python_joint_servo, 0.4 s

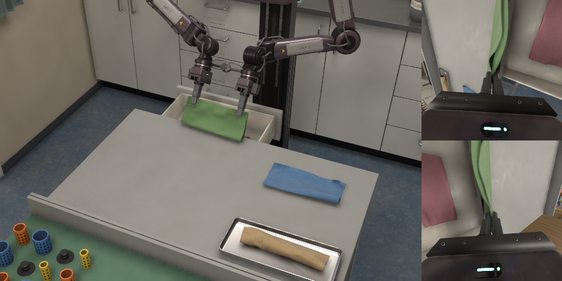R joints 37 52 -94 115 7 -63 -4, 414 -138 926, 60 0 -80, 80 -1 60, 3. L joints 3 22 -65 105 49 -62 -71, 414 43 924, 59 -1 -80, -80 0 -59, 3. Torso joints 905. Base. Camera 1917 624 2069, -71 -33 -62, -41 91 -1
right.servo_j([0.640, 0.910, -1.635, 2.015, 0.129, -1.103, -0.068])
right.gripper.move(0.003)
left.servo_j([0.054, 0.391, -1.130, 1.837, 0.860, -1.075, -1.241])
left.gripper.move(0.003)
torso.move(0.905)
base.move(0.000, 0.000, 0.000)

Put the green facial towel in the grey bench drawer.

right.servo_j([0.458, 1.006, -1.318, 2.112, -0.338, -1.093, 0.172])
right.gripper.move(0.000)
left.servo_j([0.122, 0.346, -1.221, 1.862, 0.982, -1.272, -1.309])
left.gripper.move(0.000)
